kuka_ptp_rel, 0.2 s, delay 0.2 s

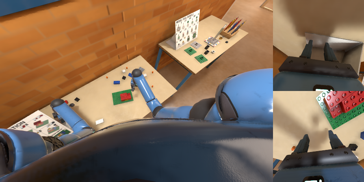R joints -16 10 96 0 -106 38, 480 -101 807, 0 0 -100, 38 92 0, 67. L joints 39 8 86 -29 -88 77, 346 574 771, -22 44 -87, -89 -45 0, 40. Torso joints 666. Base. Camera 90 -12 1571, 42 -10 -90, -22 -98 0

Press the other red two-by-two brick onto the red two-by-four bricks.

R: PTP_REL {A1 0.02, A2 -0.11, A3 0.21, A4 0.01, A5 -0.05, A6 -0.02}
L: PTP_REL {A1 -0.38, A2 6.28, A3 -5.11, A4 7.10, A5 -2.37, A6 -0.19}
